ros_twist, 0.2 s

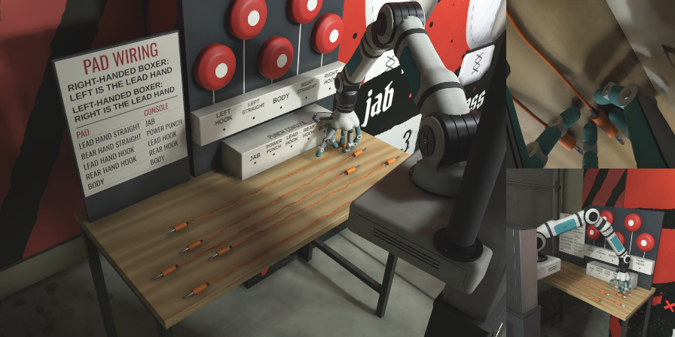R 553 -371 16, -1 -3 -100, -13 -99 4, 104, tips 0 -119 127, 19 -6 147, 18 25 147, -18 25 147, -19 -6 147. Base. Camera -245 955 942, 56 -61 -56, -73 -68 1

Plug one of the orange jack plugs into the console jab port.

twist: {linear: {x: 0.000, y: 0.000, z: 0.000}, angular: {x: 0.00, y: 0.00, z: 0.00}}
gripper: {position: 0.098}
thumb: {thumb_x: 0.000, thumb_y: 0.000, thumb_z: 0.000}
index: {index_x: -0.033, index_y: 0.010, index_z: 0.001}
middle: {middle_x: -0.024, middle_y: -0.029, middle_z: 0.006}
ring: {ring_x: 0.024, ring_y: -0.029, ring_z: 0.006}
little: {little_x: 0.034, little_y: 0.010, little_z: 0.001}
cmd_vel: {linear: {x: 0.000, y: 0.000}, angular: {z: 0.00}}
